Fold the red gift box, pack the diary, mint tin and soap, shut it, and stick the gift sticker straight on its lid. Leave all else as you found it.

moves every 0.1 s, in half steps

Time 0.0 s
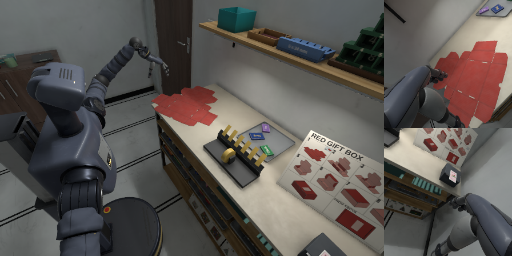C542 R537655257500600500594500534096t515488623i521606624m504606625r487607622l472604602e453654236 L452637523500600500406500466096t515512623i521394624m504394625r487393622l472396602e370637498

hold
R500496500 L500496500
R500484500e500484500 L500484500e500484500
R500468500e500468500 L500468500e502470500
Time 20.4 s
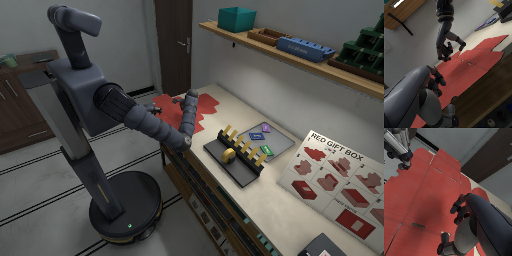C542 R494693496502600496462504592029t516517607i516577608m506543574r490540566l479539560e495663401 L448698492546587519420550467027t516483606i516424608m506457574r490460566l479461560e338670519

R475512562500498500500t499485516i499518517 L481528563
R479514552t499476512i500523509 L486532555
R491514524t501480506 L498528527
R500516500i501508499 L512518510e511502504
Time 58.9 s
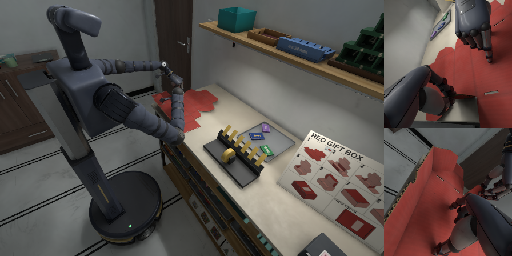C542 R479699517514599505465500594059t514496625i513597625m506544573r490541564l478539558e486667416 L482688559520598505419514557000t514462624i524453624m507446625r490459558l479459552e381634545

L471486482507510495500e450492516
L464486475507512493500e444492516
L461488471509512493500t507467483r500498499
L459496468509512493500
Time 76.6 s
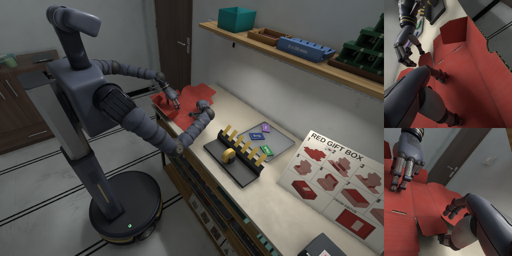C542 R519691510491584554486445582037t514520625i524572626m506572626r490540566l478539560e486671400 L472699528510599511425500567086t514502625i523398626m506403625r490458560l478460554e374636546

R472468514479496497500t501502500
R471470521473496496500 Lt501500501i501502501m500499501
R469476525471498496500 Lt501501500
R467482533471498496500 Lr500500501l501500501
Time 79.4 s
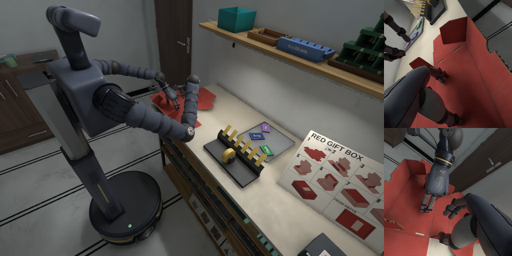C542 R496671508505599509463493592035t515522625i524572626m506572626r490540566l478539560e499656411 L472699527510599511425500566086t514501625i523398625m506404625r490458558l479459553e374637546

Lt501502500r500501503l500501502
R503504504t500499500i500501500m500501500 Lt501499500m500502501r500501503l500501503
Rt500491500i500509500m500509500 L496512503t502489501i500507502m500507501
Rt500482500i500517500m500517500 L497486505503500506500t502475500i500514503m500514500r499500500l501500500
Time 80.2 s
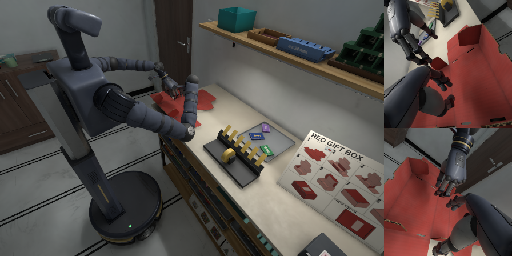C542 R495671509505600509462494592088t515495625i524597626m506599626r490540566l478539560e499656412 L471684535510599507422504563018t517459620i522424627m506428623r490459559l478459554e371631549

R444524529495496491500 L524444592487488494500t498517504i501485498m500501502r500501507l501502506e517478504
R442528529493496491500 L538472604489488494500i501491500e544490496
R443536527493498491500 L537506584491490495500i500510499
R449546524495498491500 L526534555495494497500i500511500l500500501
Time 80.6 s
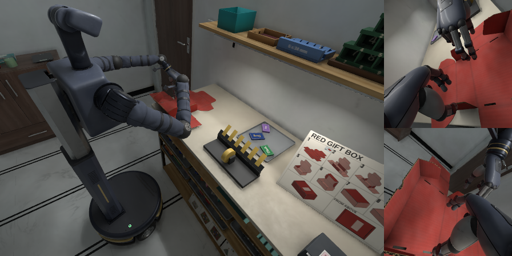C542 R482679516512599503460502592090t515494624i524600625m506600625r490540566l478539560e494658419 L478678556515599498417513555036t515476624i523422625m506429625r490460566l479461560e377629548

R464562515497498494500 L512552527498496498500i500511500
R483578507 L503556510t501488498i500502500m500505499r500500499l500499499
R496582499500500498500 L500542502t500501500i500498500m501500500
R500574498 Lt500502500i500502500r500500501l500500501
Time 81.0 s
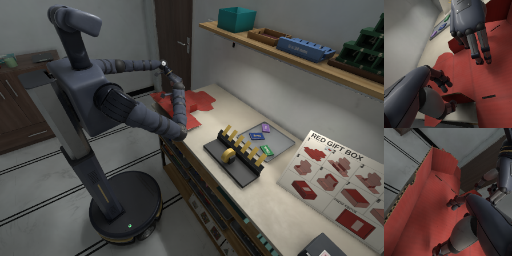C542 R479694517514599502459504591090t515494624i524600625m506600625r490540566l478539560e489663419 L479688558515599498417514554029t515472624i523425626m506431625r490460565l479461559e381634545

R500558498 L500502500m500498501r500500501l500500501
R500544500
R502534498 Lt500501500
hold
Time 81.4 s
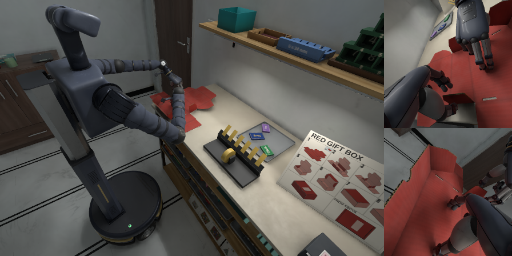C542 R478699517513599506459500591091t515494624i523600625m506600625r490540566l478539560e488665417 L479687557516599498417514554032t515476624i523429626m506430625r490460566l479461560e381634545

Ri501500501
Ri501499501 L503506506
hold
hold
hold
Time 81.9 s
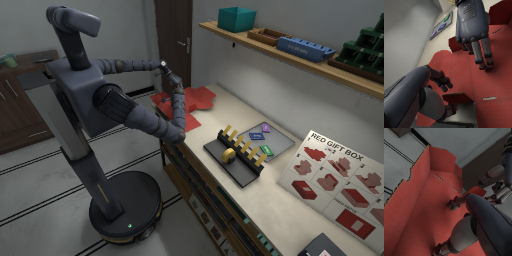C542 R478699517513599507459499591091t515494624i523599626m506600625r490540566l478539560e488666416 L479687557516599498417514554032t515476624i523429626m506430625r490460566l479461560e381634545

Ri501500500 L501504508
Rt500501501
hold
hold
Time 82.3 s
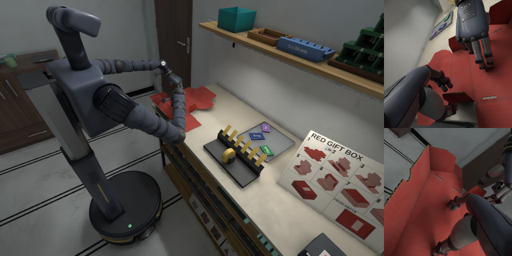C542 R478699517513599507459499591090t515494625i523599626m506600625r490540566l478539560e488666416 L479687558516599498417514554032t515476624i523429626m506430625r490460566l479461560e381634545

hold
Rt500501500i501499500m500498500 L499504506502502500500t500496500i500505500m500505500
Rt500506501i500497500m500495500r500500498l501501498 L497502505
Rt500512502i500494501m500493500r500500497 Lt500496500i500506500m500505500
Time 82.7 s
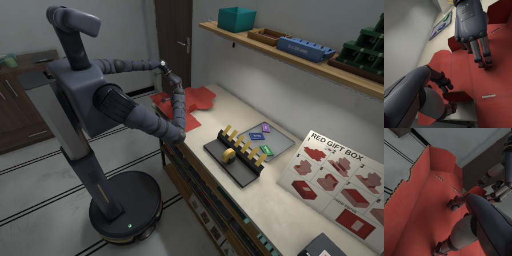C542 R478699517513599507459499591088t515495625i523599625m506596625r490540565l479539559e488666416 L478687558516599499417514555024t515473624i523434626m506434625r490460566l479461560e381634546

Rl501501497 Lt500496500i500506500m500505500
Rt501509501i500496501m500499500r500500497 Li500506500m500505500
Rt501504500i501497501m500502500r500500497l500500498 Lt500496500i500506500m500505500
Rt501502500i501498501m500504501r500500497l500500498 Lt500496500i500506500m500505500
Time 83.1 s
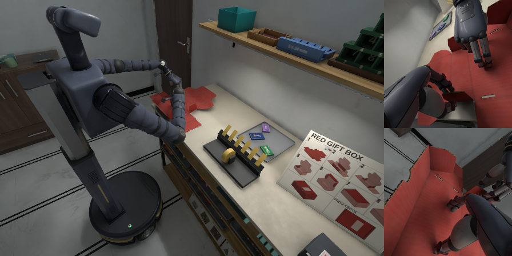C542 R478698517513599506459499591084t514498625i523599625m506594625r490540561l479540556e488665417 L478687558516599499417514555014t515469624i523441626m506440626r490460566l479461560e380634546

Rt501501500m500503500r500501498l500500498 Lt500496500i500506500m500505500
Rt501500500i501499500m500502500 Lt500496500i500506500m500506500
Rt501499500m500502500r500501501l500500501 Lt500496500i500506499m500506499
Rt501499500i501500500r500500502 Lt500496500m500506499
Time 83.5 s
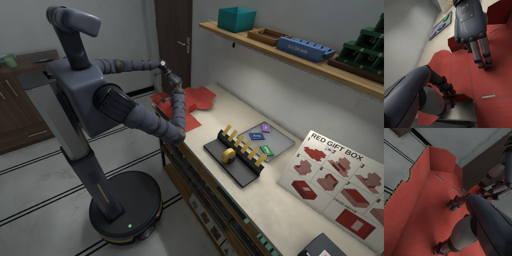C542 R478698518513599507459499591086t514497625i523598625m506598626r490541561l479540555e488666417 L478687558516599499417514555004t515466625i524448625m506445626r490460566l479461560e380634546

Rt501499500r500500503l500500502 Lt501493498i499504499m500504498
Rl501500502 L503504506500500500500t502479491i498509496m499509494r500500497l500500498
Rt501498500r500500502 Lt504468484i496514493m499515491l501500497
Lt504468483i496514492m498517489r500500497
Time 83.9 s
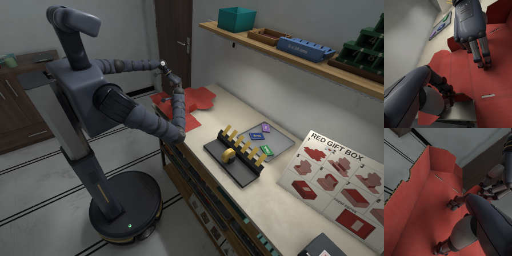C542 R478699518513599507459499591087t514496625i523598625m506598626r490541563l479540557e488666417 L478687558516599499418514555000t513462623i523453624m502445625r490460563l479461557e380634546

Rl500499501 Lt506468484i496513493m500519489r500500497l501499497
L503500506m502519489r500500497
Rt501500500 Lr500500497l500500498
Rt501501500i500499500l500500499 Lr500500497l500500498
Rt501502500m500499500r500500499
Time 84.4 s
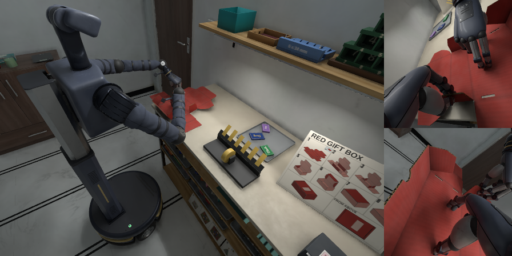C542 R478699518513599507459499591087t514496625i523598625m506598626r490541564l479539558e488666416 L478687558516599499418514555000t514462623i524453624m507446625r490460560l479460555e380634546

Rl500501499 Lr500499497l500499498
Rt501501500 L503500506
Ri501500501m500500499
Rt501500500 Lt507469484r499499499l500499498
Rm500501500r500500501
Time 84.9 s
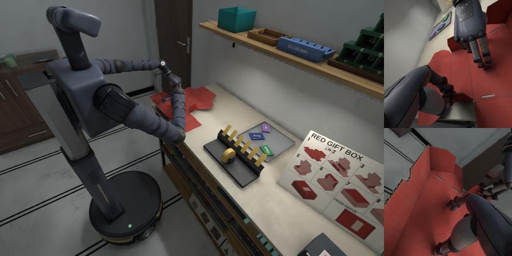C542 R478699517513599507459499591087t514496625i523599626m506598625r490541563l478540557e488666416 L478687558516599499418514555000t514462623i524453624m506446625r490459557l478459551e380634546

Rl501500501
Rt501499500 Lr500498499
L498498502502500498500
L493494497505502495500
Rr500500501 L485492492509504495500
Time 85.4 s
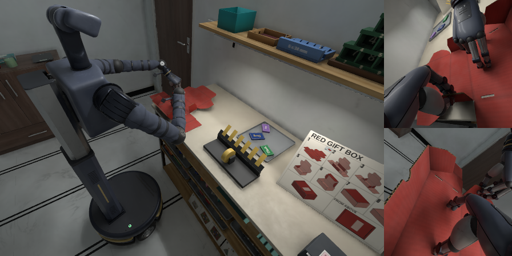C542 R478698518513599507459499591087t514496625i523598626m506599625r490541564l479540558e488666416 L477687557518598501418514556000t515462623i524452624m506446625r490457556l478458551e378634546

Rl500499501 L478490487511506492500
L473492484513508490500e445494512
L471496480515508490500
L467496479514508488500
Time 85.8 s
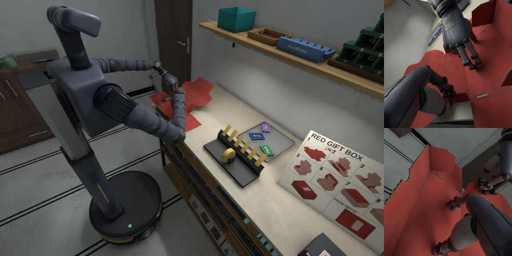C542 R478699518513599507459499591088t514496625i524599626m506599625r491541565l479539559e488665416 L473685554525596511422514562000t514462623i524452624m506447624r490457556l478458551e368634548

L466500475514508488500t508468484i494514493m498516491
L466506475514508488500
L470512474512508488500
L472518474513506490500t508468483i494516491
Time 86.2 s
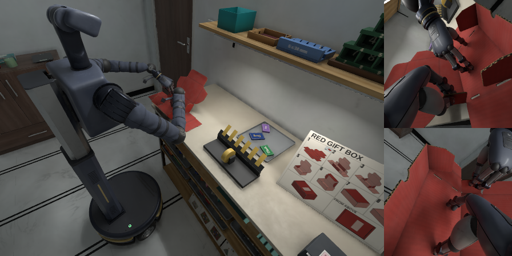C542 R478699518512599507458499591088t514496625i525600626m506599625r491541565l479539559e488665417 L467685550535592519427514567000t515462623i525452624m508448624r490457556l478458551e356635549

L474522474511502490500
L476526477509500491500
L481526483507498493500
L486524488t510468483m497513492
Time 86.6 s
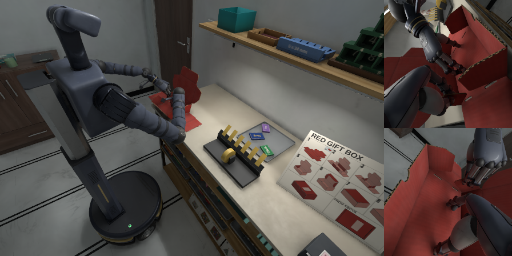C542 R478699518512599507458499591088t514497625i525600626m506599625r491541565l479539559e488665417 L463688546544585528429514569000t513462623i522451624m508449624r490457556l478458551e349637548

L493522493500500502500
L495520497
hold
R506530497
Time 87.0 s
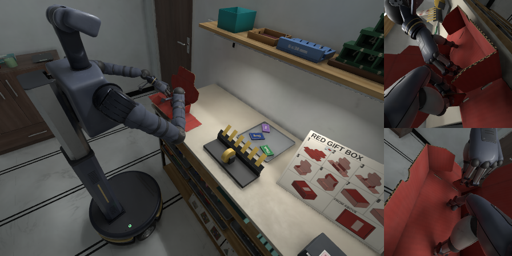C542 R478699518513599507458499591088t514497625i525601625m506599625r491541565l479539559e487665417 L462689545545585529429514569000t513461623i522451625m505449623r490457556l478458551e348637547

hold
Rt501500500i499496500m500497500 Lt511468483m500513494
R504522499491500497500t501510501i498491501m500492500r500500499l500501499 L498516500
R500508502491496497500t502524501i498484501m500486499r499500497l500501498 L498518500
R501474494493506507500t503538499i498477502m500481499l501500497 L498518500
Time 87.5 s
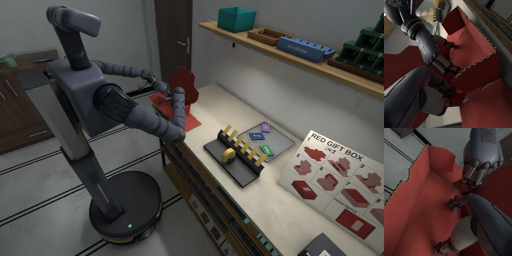C542 R478698518513599506457500590078t514502625i524599625m506591625r490541564l479540558e488665417 L462690545545585529429514569000t513461623i522451625m501448624r490457556l478458551e348637547

R507432477497524523500t503537496i499476501m500483498r500500497l501500498 L496520501
R513402466504536538500t502529491i499477497m499481497r500500497l501501498 Li496518490
R516400459507542547500t502522490i499479495m499481496l500500498 L496522501
R516422459510544553500t498480503i501502500m500502502r500500502l500500502 L496522501
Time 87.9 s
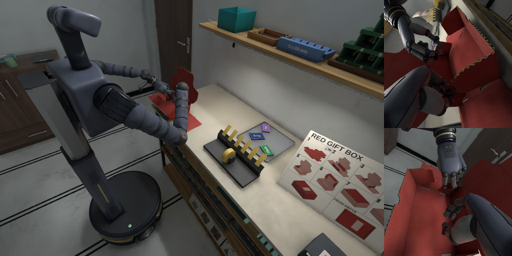C542 R479681511489599508480490597006t517545618i522565624m506567622r490541560l479540555e490665411 L462690544545585529429514569000t513461623i523451625m501448624r490457556l478458551e347637547

R513452464514542556500 L496522501
R509476468519540558500r500500503 L496522501
R510488470521540558500r500500502l500500502 Li495519489
R508494471523540557500t500497500r500500502
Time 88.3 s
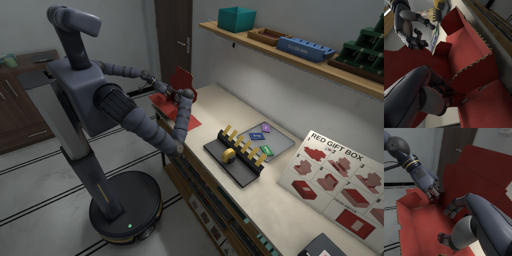C542 R480673504456585529517477596041t515519625i523575626m506575625r490541564l479540558e484673397 L462691544545585529429514569000t514461623i523450625m501448624r490457556l478458551e347638547

R508498471523540559500r500500502l500500502
R504502473523538559500r500500502
R502504473523538557500l500499501
R502506473522538555500
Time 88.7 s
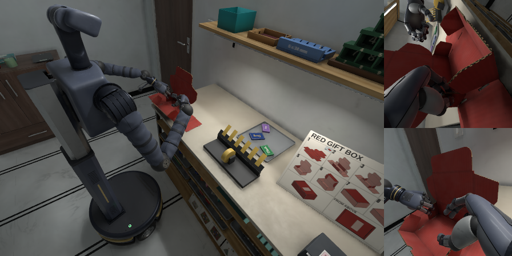C542 R480671499438554557553476581042t515518624i523575626m506576625r490541566l479539560e467682385 L462691544545585529429514569000t514461623i522450625m501448624r490457556l478458551e347638547

R502510473522538555500
R501526480519532546500 Lt510469484i495520489
R502544486515522532500
R503542491509512519500e463502483
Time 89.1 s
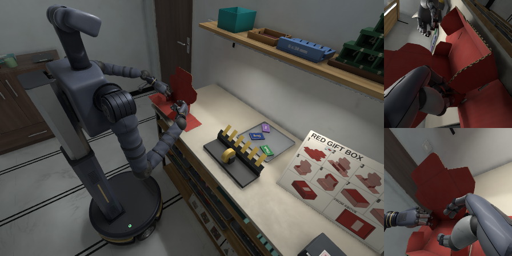C542 R480675495440524577576487563042t515518624i523575626m506576625r490540566l478539560e447686378 L461691544545585529429514569000t514461623i523450625m501448624r490457556l478458551e347638547

R502524498e488500490 Li494521488m503514492
Re499500496
R500502502498500500500 Lt509469484m502513493
Li494522488m498511495
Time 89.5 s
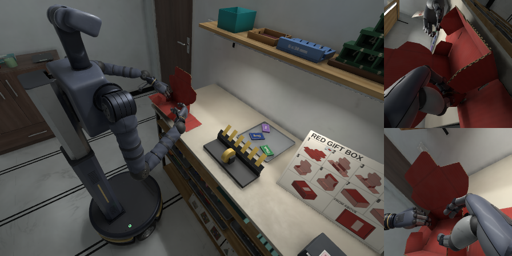C542 R480677494441521578578489562042t515518624i523575626m506576625r490540566l478539560e446686377 L461691544545585529429514569000t515461623i524450625m507448624r490457556l478458551e347638547

hold
Lm501513493
hold
hold
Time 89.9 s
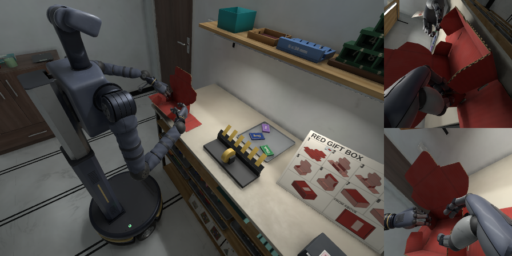C542 R480677494441521578578490562042t515518624i523575626m506576625r490540566l478539560e446686376 L461691544544585528429514569000t514461623i523450625m502448624r490457556l478458551e347638547

R500500502
Li495522487m503514492
hold
hold
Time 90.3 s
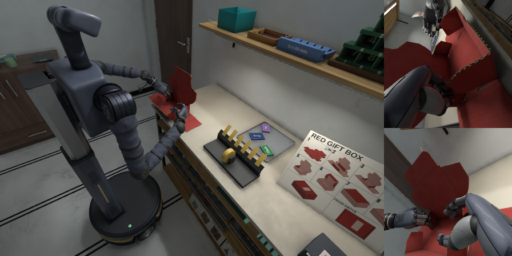C542 R480677494441521578578489562042t515518624i523575626m506576625r490540566l478539560e446686376 L461691544544585528429514569000t514461623i522450625m505448624r490457556l478458551e347638547

R496510513 Lt508470484m501512494
R491518524e507500509
R496520527e521498505 Lm498510495
R507518521e525498504 Lm497509496
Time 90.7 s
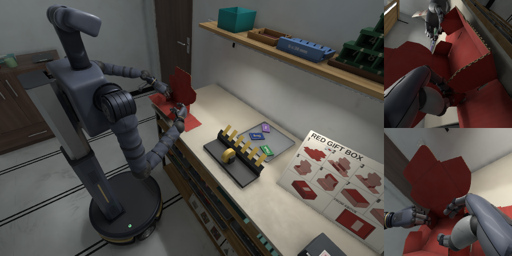C542 R479680498441521578578489562042t515518624i523575626m506576625r490540566l478539560e448686378 L461691544544585528429514569000t514461623i522450625m507448625r490457556l478458551e347638547

R515516518e520500511
R519514521 Lt509470485m499511494
R520514523
R518516526t496499500
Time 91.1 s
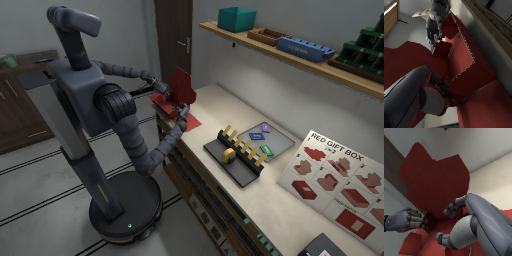C542 R483682502441521578578490562042t519519625i523575626m506576625r490540566l478539560e452686381 L461691544544585528429514569000t514461623i522450625m506448625r490457556l478458551e347638547

R516518524t495499499
R516520524t494498499
R507520523t493498499
R499520520t492497500e510498513
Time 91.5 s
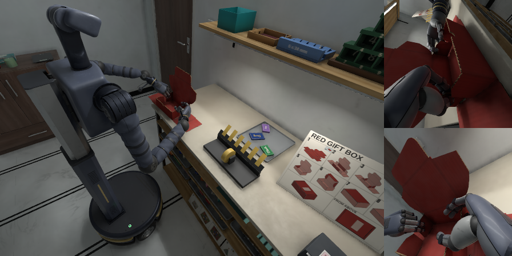C542 R485684507441521578578489562041t517520624i523575626m507575625r490540566l478539560e454686386 L461691544544585528429514569000t514461623i522450625m506448625r490457556l478458551e347638547

R496518513t493496500
Rt493496500
hold
Rt492497500
Rt495503500i500495499m499496500
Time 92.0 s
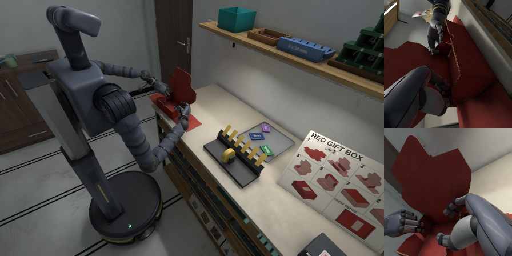C542 R485684508441521578578489561042t517518624i523575626m507576625r490540566l478539560e455685387 L461691544544585528429514569000t514461623i522450625m506448625r490457556l478458551e347638547

R498518500498500502500t497505500i500494500
R497518496497500505500t498505500m499495500 Lt510470484i495523486
R495520495495500507500t497505500i500496500m499495500
R495522495495498509500t497504500i500496500
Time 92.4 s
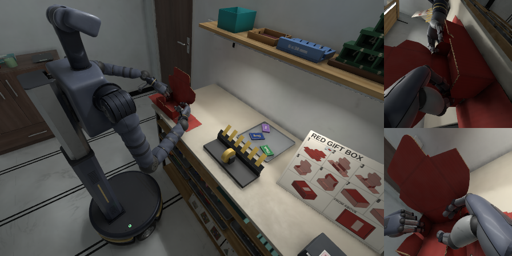C542 R485685507442521578578490561034t518522625i523570626m508573625r490540566l478539560e455685386 L461692544544585528429514569000t515461623i522450625m506448625r490457556l478458551e347638547

R495524493495498509500t497504500m498495500
R495524493493500509500t497501500i500499500m498499500
R495524495t498513496i499493498m497492498r500500498l501501499
R496524499t499524491i499488496m497486495r500500497l501500497
